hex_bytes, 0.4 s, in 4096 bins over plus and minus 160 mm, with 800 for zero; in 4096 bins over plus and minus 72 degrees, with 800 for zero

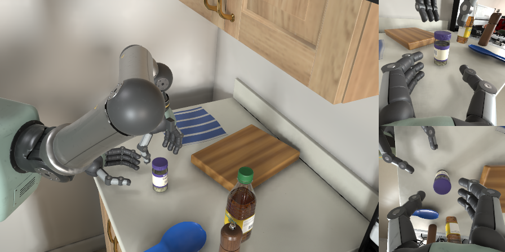R -66 672 873, 0 100 0, 71 0 70, 68, tips 0 -44 145, 23 42 147, 0 42 147, -23 42 147. L -155 758 886, 97 15 -17, -17 0 -99, 75, tips 0 47 145, 23 -46 147, 0 -46 147, -23 -46 147. Camera 810, 2 55 83, 100 -3 0

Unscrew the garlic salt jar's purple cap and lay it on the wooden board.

7F280A8E580080080083B8008428018007C38008007C38008007C380081A7F2A2A80080080074E8007AD80080082C80080082C80080082C800
